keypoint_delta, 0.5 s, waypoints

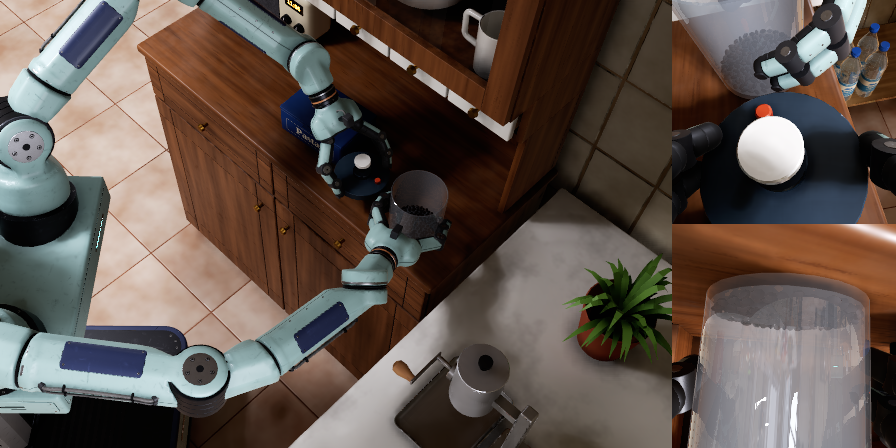R 187 1422 965, 42 36 83, -89 0 45, 108, tips 0 -67 177, 15 64 178, -15 62 178. L 74 1408 1065, 44 76 -47, -78 7 -62, 107, tips 0 66 177, 15 -56 179, -15 -71 178. Camera 1479, 1 83 55, 100 -1 0

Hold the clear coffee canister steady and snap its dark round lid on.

R500501500487499507514499493t500525500i500479500m500481500 L495410467569499526491500557t500466498i500517498m500533500
